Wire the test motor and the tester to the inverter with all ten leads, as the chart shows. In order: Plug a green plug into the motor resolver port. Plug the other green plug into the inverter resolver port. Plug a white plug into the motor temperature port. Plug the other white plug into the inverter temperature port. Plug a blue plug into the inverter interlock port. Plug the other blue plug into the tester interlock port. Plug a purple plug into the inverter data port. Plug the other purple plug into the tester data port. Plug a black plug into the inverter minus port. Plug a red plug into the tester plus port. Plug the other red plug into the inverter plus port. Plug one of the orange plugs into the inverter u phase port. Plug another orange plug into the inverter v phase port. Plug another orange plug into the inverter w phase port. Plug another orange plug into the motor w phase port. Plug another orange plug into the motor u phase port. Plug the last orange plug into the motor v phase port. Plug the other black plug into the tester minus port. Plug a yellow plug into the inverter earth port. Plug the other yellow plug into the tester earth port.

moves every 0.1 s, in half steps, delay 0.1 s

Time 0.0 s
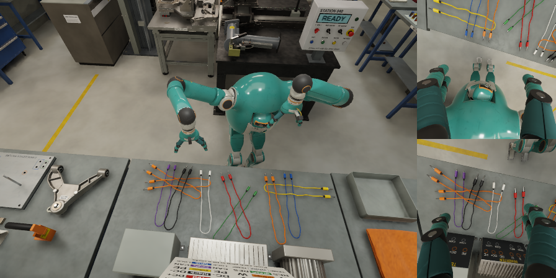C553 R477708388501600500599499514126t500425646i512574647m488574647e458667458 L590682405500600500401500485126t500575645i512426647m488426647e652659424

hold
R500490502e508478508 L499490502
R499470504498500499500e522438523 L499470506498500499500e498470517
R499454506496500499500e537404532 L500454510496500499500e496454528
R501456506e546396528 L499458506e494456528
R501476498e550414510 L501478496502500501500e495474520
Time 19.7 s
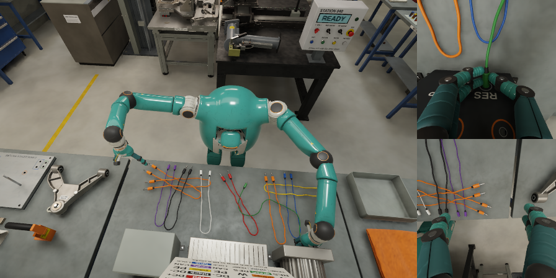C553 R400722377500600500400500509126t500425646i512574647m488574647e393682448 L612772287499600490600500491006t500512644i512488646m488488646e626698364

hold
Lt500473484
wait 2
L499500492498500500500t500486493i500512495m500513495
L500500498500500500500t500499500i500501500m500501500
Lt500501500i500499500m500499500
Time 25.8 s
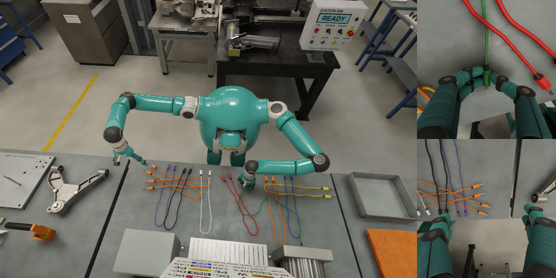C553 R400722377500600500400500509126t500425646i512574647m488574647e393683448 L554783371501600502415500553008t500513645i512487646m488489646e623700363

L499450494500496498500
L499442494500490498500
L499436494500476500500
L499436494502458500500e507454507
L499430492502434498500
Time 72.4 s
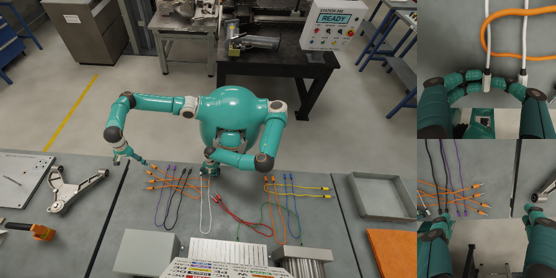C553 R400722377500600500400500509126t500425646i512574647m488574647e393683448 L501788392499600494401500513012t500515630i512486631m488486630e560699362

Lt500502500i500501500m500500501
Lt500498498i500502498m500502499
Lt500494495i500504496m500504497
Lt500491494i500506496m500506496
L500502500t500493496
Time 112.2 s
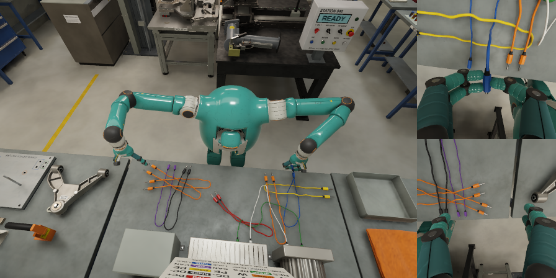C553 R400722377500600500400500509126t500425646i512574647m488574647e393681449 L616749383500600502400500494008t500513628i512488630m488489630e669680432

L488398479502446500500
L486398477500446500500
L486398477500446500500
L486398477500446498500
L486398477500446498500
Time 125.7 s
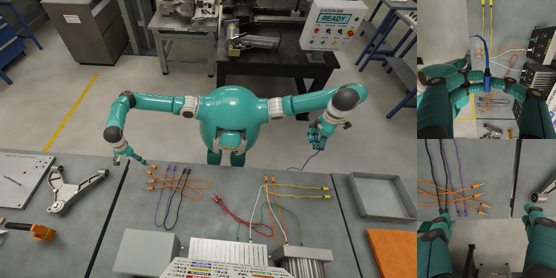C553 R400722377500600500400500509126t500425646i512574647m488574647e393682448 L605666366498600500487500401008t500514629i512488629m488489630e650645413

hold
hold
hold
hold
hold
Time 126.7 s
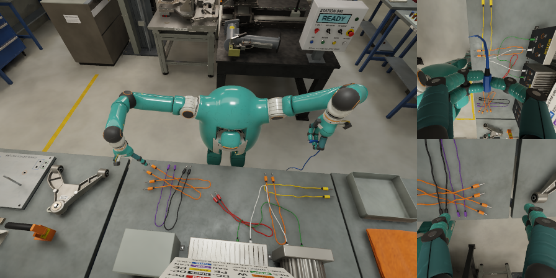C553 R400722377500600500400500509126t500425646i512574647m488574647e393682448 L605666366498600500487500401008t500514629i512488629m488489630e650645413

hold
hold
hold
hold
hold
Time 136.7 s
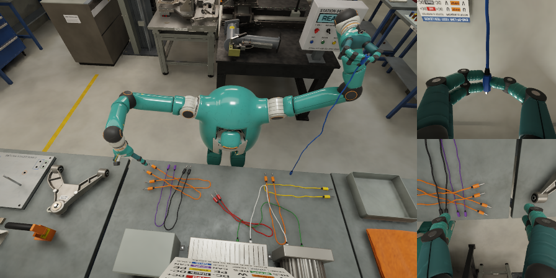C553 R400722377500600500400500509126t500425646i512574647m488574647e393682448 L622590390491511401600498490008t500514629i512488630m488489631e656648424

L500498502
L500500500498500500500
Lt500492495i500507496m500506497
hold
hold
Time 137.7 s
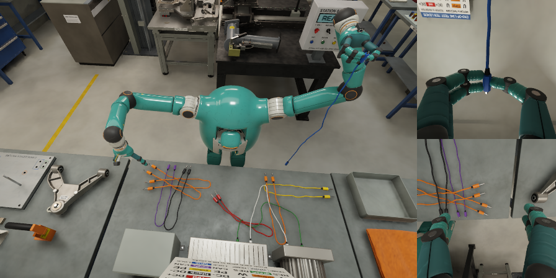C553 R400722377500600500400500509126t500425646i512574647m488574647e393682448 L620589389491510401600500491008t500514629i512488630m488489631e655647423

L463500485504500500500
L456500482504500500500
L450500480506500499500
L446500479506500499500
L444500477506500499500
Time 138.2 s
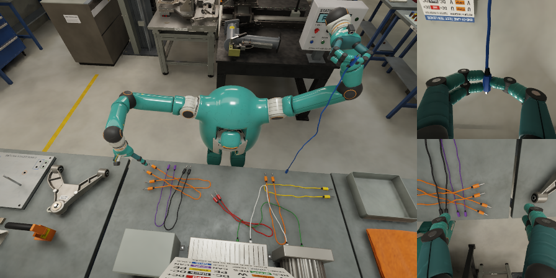C553 R400722377500600500400500509126t500425646i512574647m488574647e393682448 L610589385491514401600500491008t500514629i512488630m488489631e650642419

L440500475506500499500
L438500475508500499500
L436500475508500499500e463470485
L436500475506500499500
L436498475506502499500
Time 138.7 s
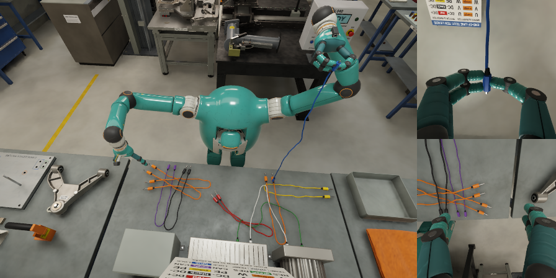C553 R400722377500600500400500509126t500425646i512574647m488574647e393682448 L593589378492521402600500491008t500514629i512488630m488489631e641634414

L435500473508502499500
L434500476506500499500
L436500475506500499500
L440500477506500499500
L442498479506500499500
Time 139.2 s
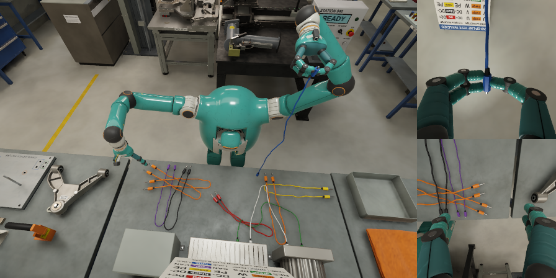C553 R400722377500600500400500509126t500425646i512574647m488574647e393682448 L575589371491527404600500491008t500514629i512488630m488489631e628627409

L446498481506500499500
L450500482506500499500
L454500484504500500500
L461498485502500500500
L467498489502502500500
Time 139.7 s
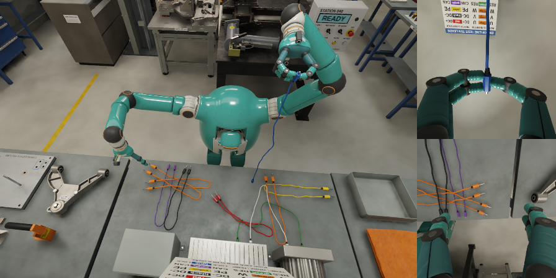C553 R400722377500600500400500509126t500425646i512574647m488574647e393682448 L561589366492532406600500491008t500514629i512488630m488489631e616623406

L475500490502502500500
L481500494502500500500
L490500495
hold
hold
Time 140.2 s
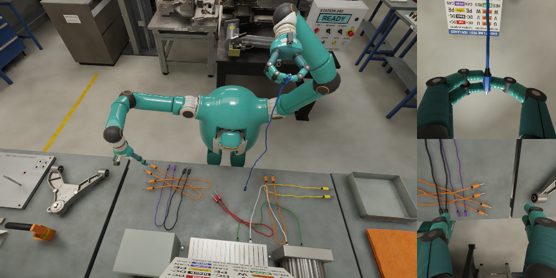C553 R400722377500600500400500509126t500425646i512574647m488574647e393682448 L555589364491534406600500491008t500514629i512488630m488489631e611621405

hold
hold
hold
L498500500502500500500
hold
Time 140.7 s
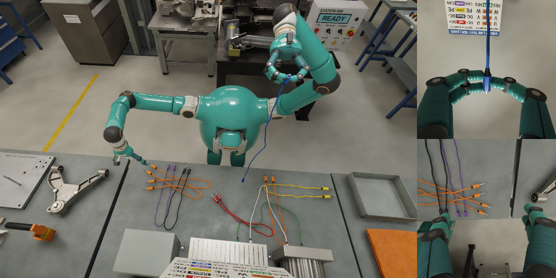C553 R400722377500600500400500509126t500425646i512574647m488574647e393682448 L555589364491534406600500491008t500514629i512488630m488489631e611621405

hold
hold
hold
hold
hold
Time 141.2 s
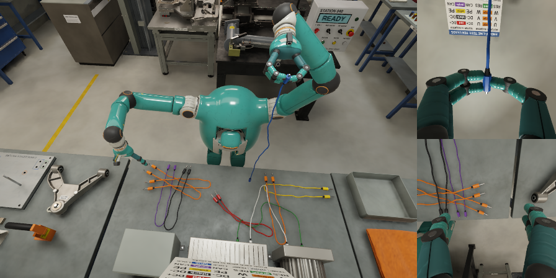C553 R400722377500600500400500509126t500425646i512574647m488574647e393682448 L554589364491535407600500491008t500514629i512488630m488489631e610621405

hold
hold
hold
hold
hold
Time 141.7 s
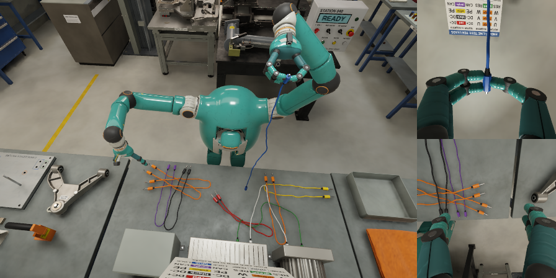C553 R400722377500600500400500509126t500425646i512574647m488574647e393682448 L554589364491535407600500491008t500514629i512488630m488489631e610621405

Lt500493495i500506497m500507496
hold
hold
hold
hold
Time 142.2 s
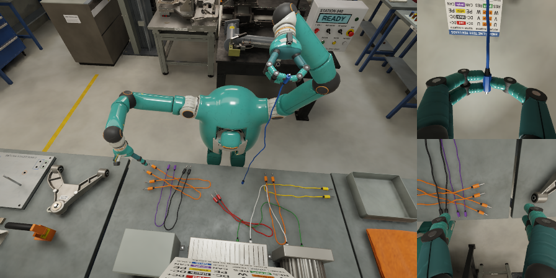C553 R400722377500600500400500509126t500425646i512574647m488574647e393682448 L554589364491535407600500491008t500514629i512488630m488489630e610621405

hold
hold
hold
hold
hold
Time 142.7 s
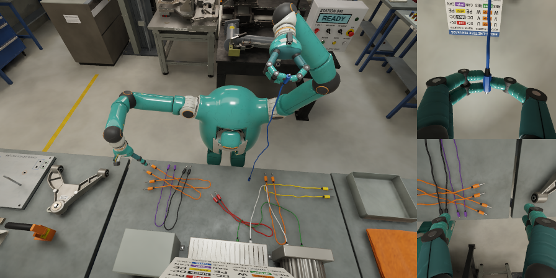C553 R400722377500600500400500509126t500425646i512574647m488574647e393682448 L554589364491535407600500491008t500514629i512488630m488489630e610621405

hold
hold
hold
hold
hold
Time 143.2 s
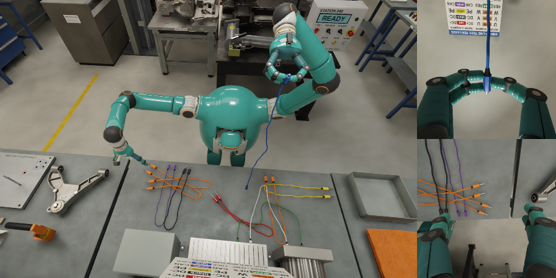C553 R400722377500600500400500509126t500425646i512574647m488574647e393682448 L554589364491535407600500491008t500514629i512488630m488489630e610621405

hold
hold
hold
hold
hold
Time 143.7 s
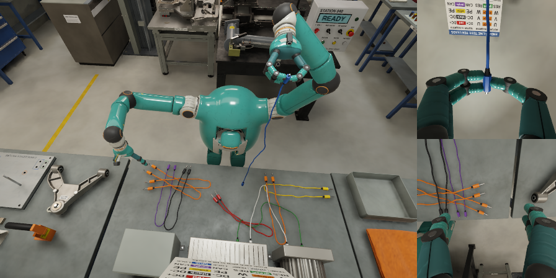C553 R400722377500600500400500509126t500425646i512574647m488574647e393682448 L554589364491535407600500491008t500514629i512488630m488489630e610621405

hold
hold
hold
hold
L498504500
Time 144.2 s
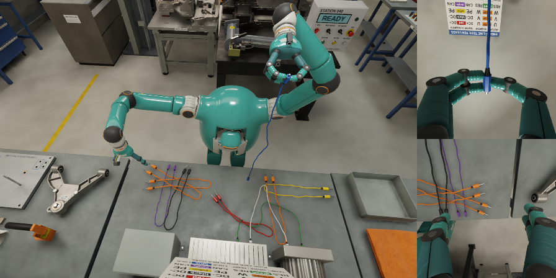C553 R400722377500600500400500509126t500425646i512574647m488574647e393682448 L554589364491535407600500491008t500514629i512488630m488489630e610621405

L494510499502500500500
L490520495506500499500
L483528493510500499500
L477536492512500499500
L473544492512500499500
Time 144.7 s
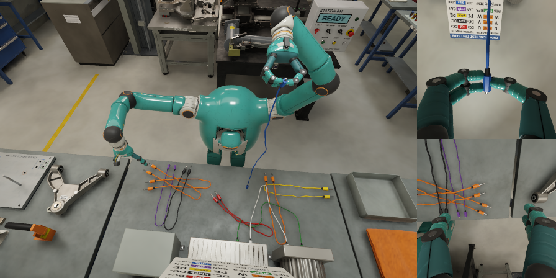C553 R400722377500600500400500509126t500425646i512574647m488574647e393682448 L552593363492538408600500491008t500514629i512488630m488489630e609622403

L469550493514500499500e489504487
L469554491516500499500
L467556491518500498500
L463560491520500498500e487502493
L461562491520500498500e488500497
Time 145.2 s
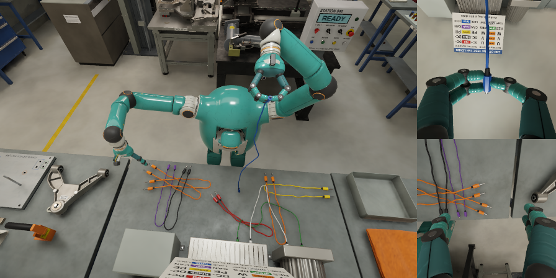C553 R400722377500600500400500509126t500425646i512574647m488574647e393681449 L544607361492551414600500491008t500514629i512488630m488489630e606623399

L463560495518500498500e483504489
L463558495518500498500e483502491
L463556495518500498500e481500494
L466552497518500498500e479502490
L468554497518500498500
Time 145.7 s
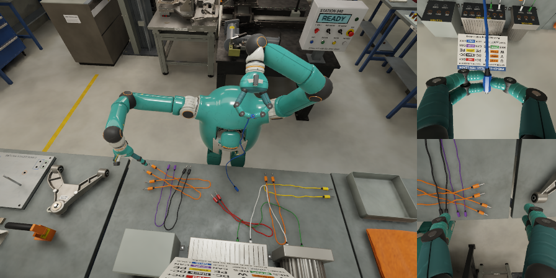C553 R400722377500600500400500509126t500425646i512574647m488574647e393682448 L534623359493564424600500491008t500514629i512488630m488489630e601623397

L470546499516500499500
L474540498514502499500e483502493
L478534498512500499500e490498503
L484526501510500499500e490498503
L488518501
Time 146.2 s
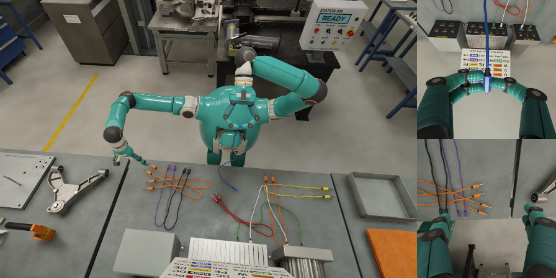C553 R400722377500600500400500509126t500425646i512574647m488574647e393682448 L526636359494575434600500491008t500514629i512488630m488489630e596624395

L492510501504500500500
L496504500
hold
L500500500t500493497
hold
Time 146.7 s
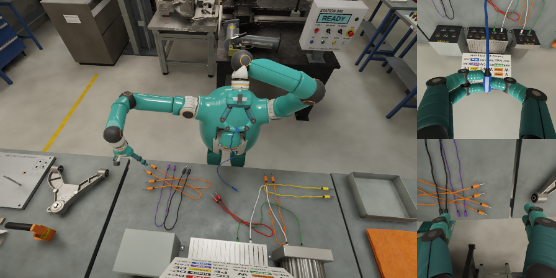C553 R400722377501600500400500509126t500425646i512574647m488574647e393683448 L524639359495577436600499491008t500514629i512488630m488489630e595625394

hold
hold
hold
hold
hold
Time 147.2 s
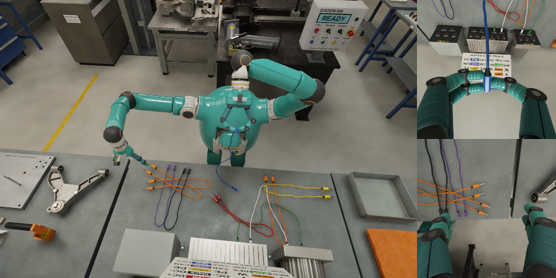C553 R400722377500600500400500509126t500425646i512574647m488574647e393683448 L524639359495577436600499491008t500514629i512488630m488489630e595625394

hold
hold
hold
B500498500
B501494500
B501489500
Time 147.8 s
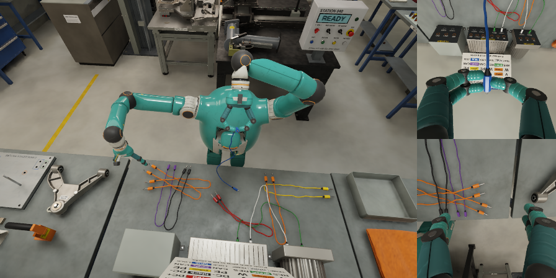C553 R400722377500600500400500509126t500425646i512574647m488574647e393683448 L524639359495577436600500491008t500514629i512489630m488489630e594625394

B502484500
B502479500
B503475499
B503471499
B504468500
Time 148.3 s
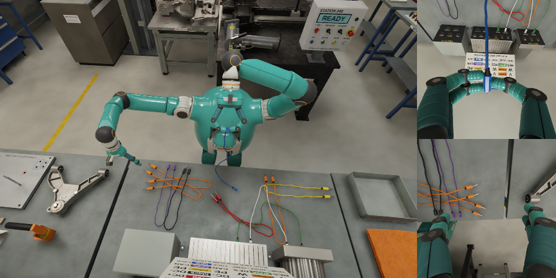C553 R391722377500600500400500509126t500425646i512574647m488574647e383683448 L514639359494577436600500491008t500514629i512489630m488489630e585625394

B504466500
B504465500
B504464499
B504463499
B504463500
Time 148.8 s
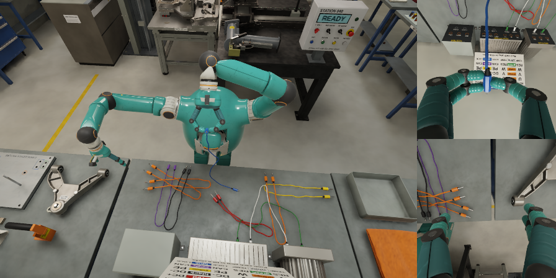C553 R372722376500600500400500509126t500425646i512574647m488574647e364683448 L495639358494577436600499491008t500514629i512489630m488489630e566625393

B504465500
B504467500
B504469499
B503472500
B502476500
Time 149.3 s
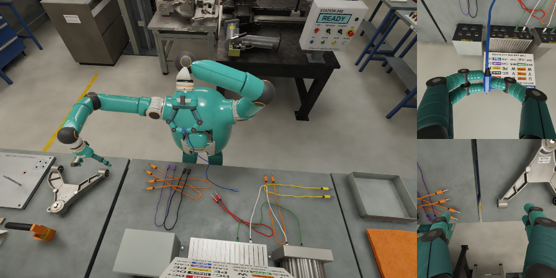C553 R352722376501600500400501510126t500425646i512574647m488574647e345683447 L476639358494577436600499491008t500514629i512489630m488489630e547625393

B502481500
B502485499
B501490500
B501495500
hold
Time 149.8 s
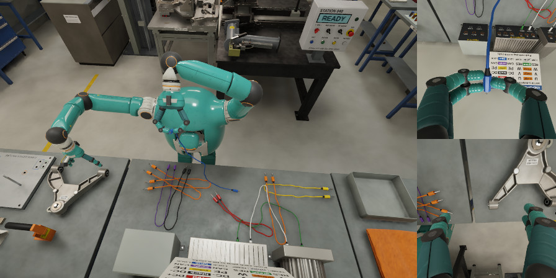C553 R342722376501600500400501510126t500425646i512574647m488574647e336683448 L466639357494577436600499491008t500514629i512489630m488489630e537625393

hold
hold
hold
hold
hold
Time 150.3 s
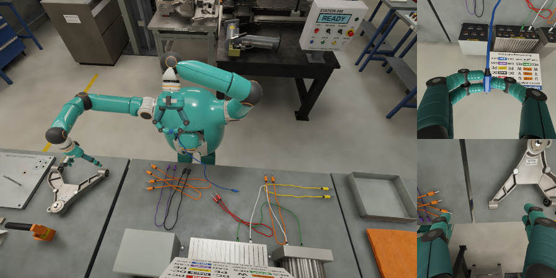C553 R342722376500600500400500510126t500425646i512574647m488574647e335683447 L466639357494577436600499490008t500514629i512489630m488489630e537625393

hold
L504516496
L509536491502500500500
L517564484506500499500
L520588480508500499500
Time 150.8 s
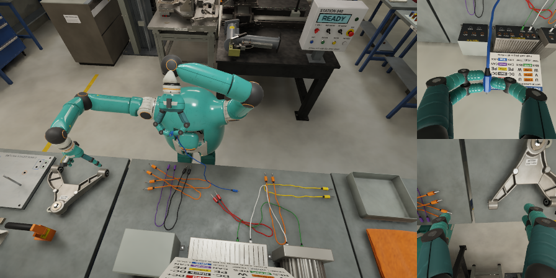C553 R342722376501600500400500510126t500425646i512574647m488574647e335683447 L467643357494577437600499491008t500514629i512489630m488489630e539626391

L526608476514500499500e545516490
L528620473518500498500e547502510
L530622473520500498500e537504507
L530624471520500498500e530514493
L529626469522500500500e522524480
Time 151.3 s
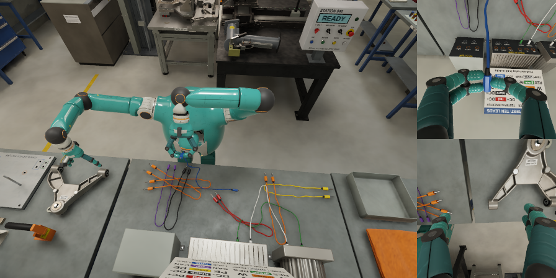C553 R342722376501600500400501510126t500425646i512574647m488574647e335682447 L473672350496584447600499490008t500514629i512488630m488489630e549630389

L528622471520500500500e517532470
L530622471520500498500
L530624471520500498500
L528624471520500498500
L528624471520500498500
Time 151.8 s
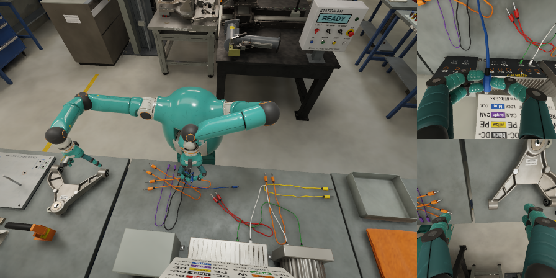C553 R342722376500600500400500510126t500425646i512574647m488574647e335683447 L481706342497593464600500490008t500514629i512488630m488489630e555640379

L528624471518500498500e506560457
L527624469518500500500e505560461
L527624467520500500500e498566460
L525622464518500498500
L522620456518500498500
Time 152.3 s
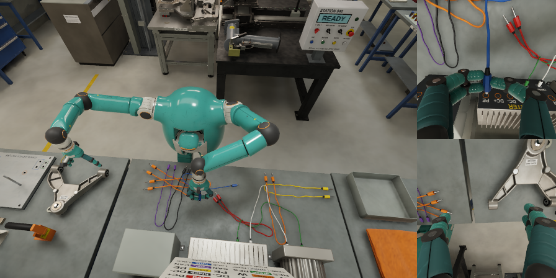C553 R342722376500600500400500510126t500425646i512574647m488574647e335683447 L489741335498598482600500491008t500514629i512489630m488489630e556657368

L517616444516500499500
L508606429510500499500
L500592416
L494568410
L490546415
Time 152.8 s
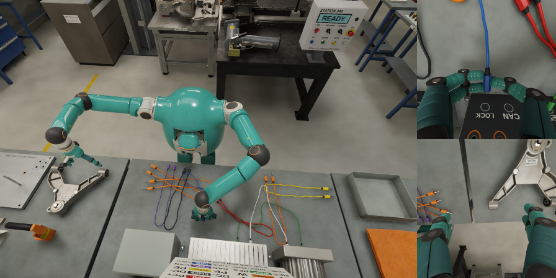C553 R342722376500600500400500510126t500425646i512574647m488574647e335683447 L492771318500600494600500491008t500514629i512489630m488489630e549680357

L492522434498500502500
L496506458
L496498478
L497498492
hold
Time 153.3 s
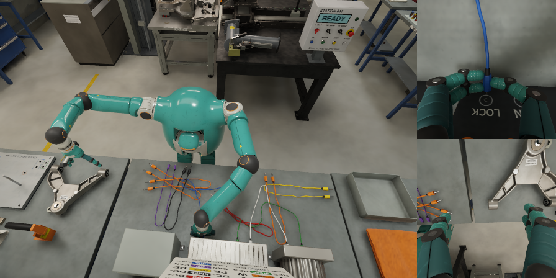C553 R342722376500600500400500510126t500425646i512574647m488574647e335683447 L491777303499600494600500491008t500514629i512489630m488489630e540690355

hold
hold
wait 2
L499500492500504500500
L501500486498508500500
L501502486
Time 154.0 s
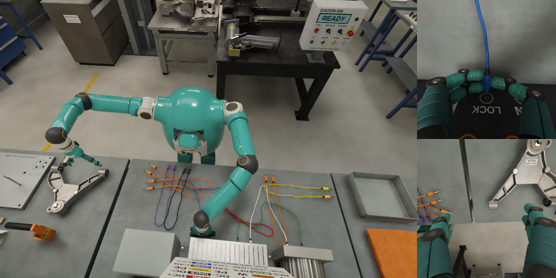C553 R342722376500600500400500510126t500425646i512574647m488574647e335683447 L491777302499600493599500489008t500514629i512489630m488489630e540690355

L499500486500502500500
L497500488
L497500488
L499500486
L499500486
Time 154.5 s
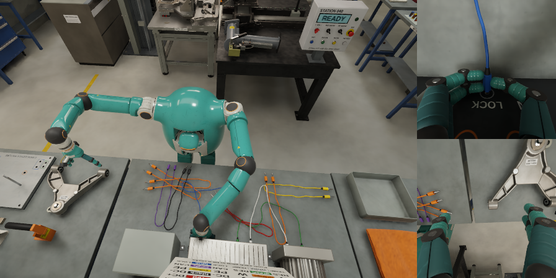C553 R342722376500600500400500510126t500425646i512574647m488574647e335683447 L491777299499600493599500487008t500514629i512488630m488489630e538692354

hold
hold
hold
L500500496t500496498i500503498m500503499
L500500498t500500501i500501500m500501500
L500500500t500502500i500499500m500499500
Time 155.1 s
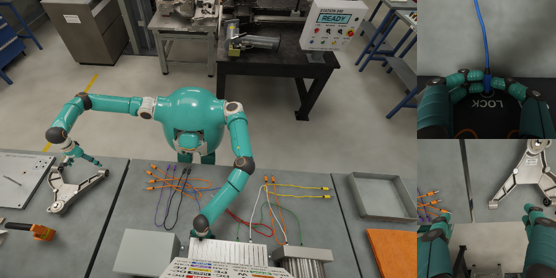C553 R342722376500600500400500510126t500425646i512574647m488574647e335683447 L491777298499600493599500487008t500514629i512488630m488489630e537693354

Lt500503500i500497500m500497500
L502500504496496498500t500503499i500496499m500496499
L505498510492494501500t500503500i500496500m500496500
L505498510t500502500m500496500
L502500504498498500500
